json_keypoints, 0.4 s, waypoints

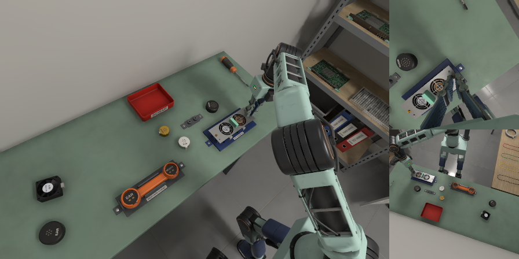R 486 -271 56, 1 0 -100, -52 -86 0, 8. Base. Camera 366 335 722, 27 -47 -84, -71 -68 15
{"arm": {"points": [485.4, -270.9, 176.1, 493.4, -258.9, 56.1, 479.0, -282.8, 56.0]}, "base": [0.0, 0.0, 0.000]}

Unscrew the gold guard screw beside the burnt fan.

{"arm": {"points": [483.7, -275.2, 176.1, 480.6, -266.0, 56.0, 488.9, -284.2, 56.1]}, "base": [0.2, 0.6, 0.000]}
